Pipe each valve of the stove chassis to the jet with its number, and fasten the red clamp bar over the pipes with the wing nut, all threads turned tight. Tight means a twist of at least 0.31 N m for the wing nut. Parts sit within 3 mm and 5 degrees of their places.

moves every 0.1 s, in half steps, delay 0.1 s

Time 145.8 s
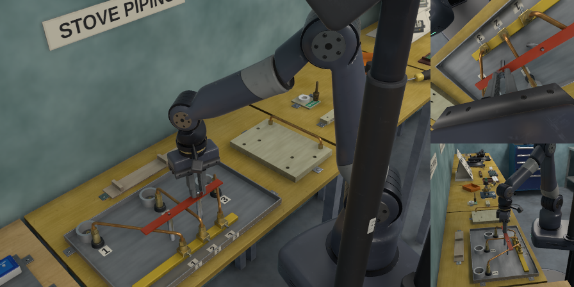C535 R482687462502600499408502460015e549580445

hold
hold
hold
hold
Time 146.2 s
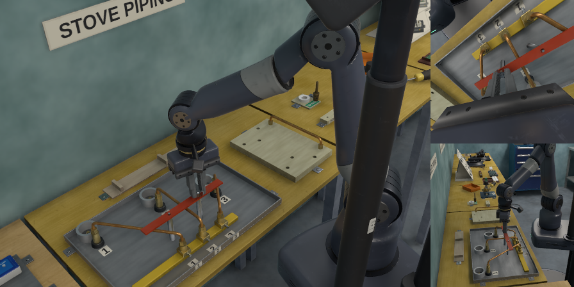C535 R482687462503600499412502453013e549580445

R502498501500524500500
R502498501502540501500
R502498501502550501500
R503498500500494500500
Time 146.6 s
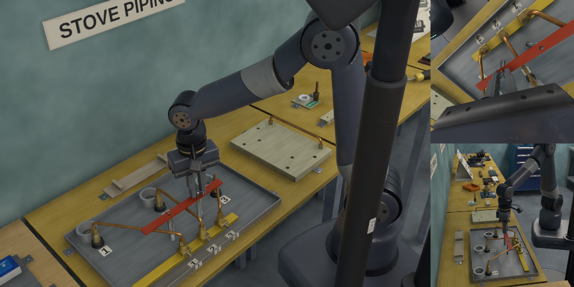C535 R482687462502600499407502464016e549580445

hold
hold
hold
R502498501500508500500
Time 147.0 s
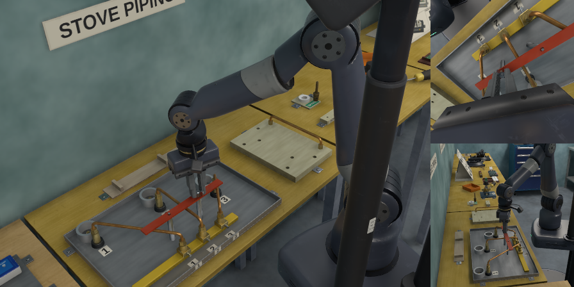C535 R482687462503600499410502456013e549580445

R502498501500510500500
R502498501500522500500
R502498501500538500500
R502498501501548498500
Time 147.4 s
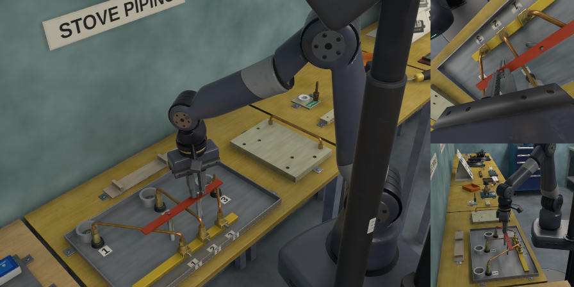C535 R482687462503600498408502461014e549580445

R502498501500494500500
hold
hold
R503498500500510500500
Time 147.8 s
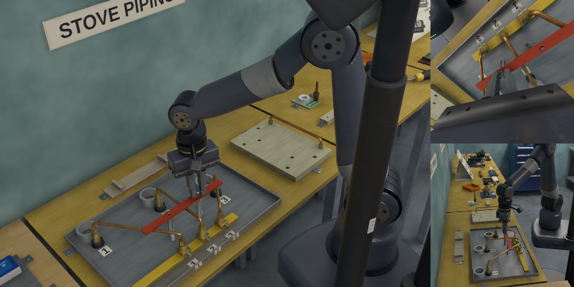C535 R482687462503600499409502458013e549580445

hold
R503498500500510500500
R502498501500524500500
R502498501500538500500
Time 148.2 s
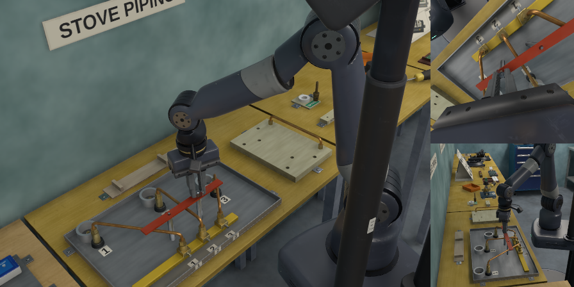C535 R482687462503600498408502460014e549580445

R502498501500550500500
R502498501500496500500
hold
hold
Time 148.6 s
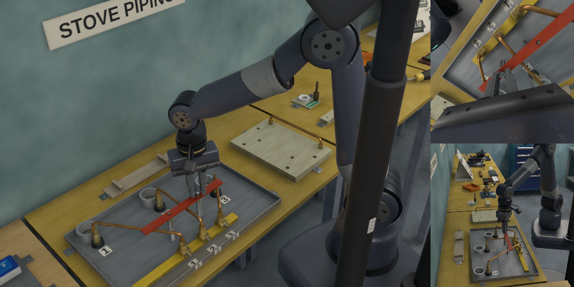C535 R482687462503600498407502464014e549580445

hold
hold
R502498501500524500500
R502498501500540500500
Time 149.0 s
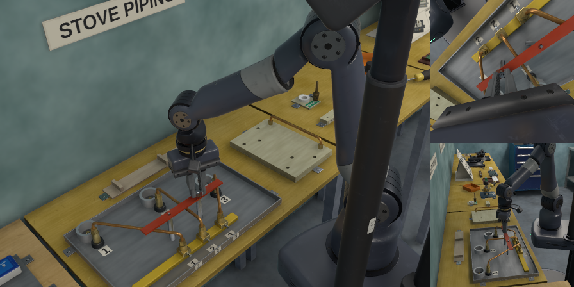C535 R482687462503600498407502462014e549580445

R502498501502550501500
R502498501500496500500
hold
hold
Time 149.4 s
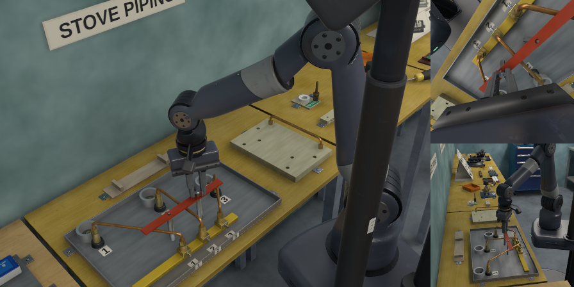C535 R482687462503600498407502463014e549580445

hold
hold
R502498501500524500500
R502498501500540500500
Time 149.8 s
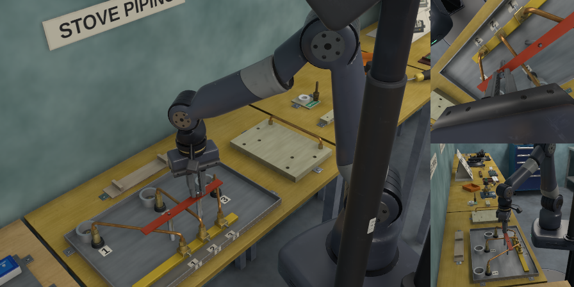C535 R482687462503600498406502465014e549580445

R502498501502552501500
R502498501500496500500
hold
hold
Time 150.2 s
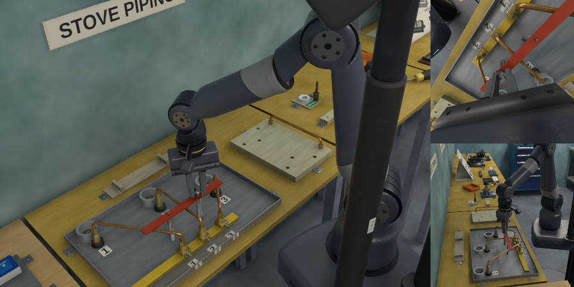C535 R482687462503600498406502466014e549580445

hold
hold
R502498501500524500500
R502498501500540500500
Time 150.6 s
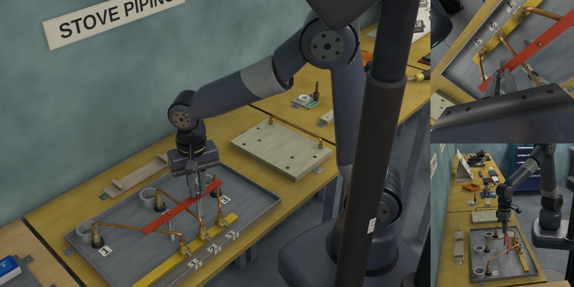C535 R482687462503600498405502468014e549580445

R502498501503552500500
R502498501500496500500
hold
hold
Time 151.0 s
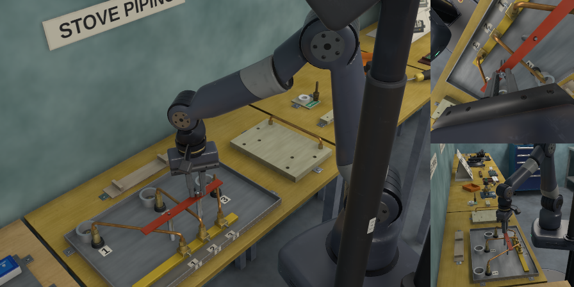C535 R482687462503600498405502469014e549580445

hold
hold
R502498501500524500500
R502498501502540501500
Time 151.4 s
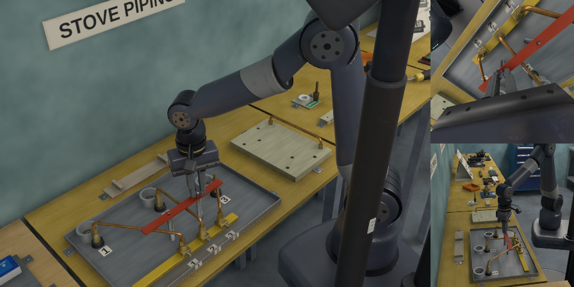C535 R482687462503600498405502470014e549580445

R502498501503552500500
R503498500500498500500
hold
hold
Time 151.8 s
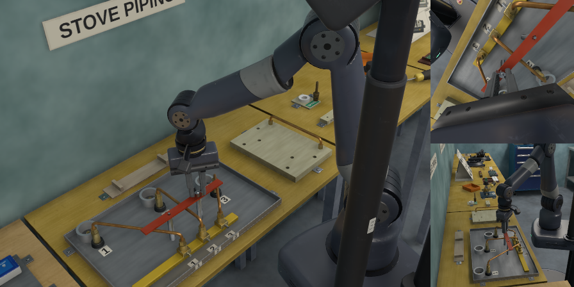C535 R482687462503600498403503476015e549580445

hold
hold
R502498501500526500500
R502498501500542500500
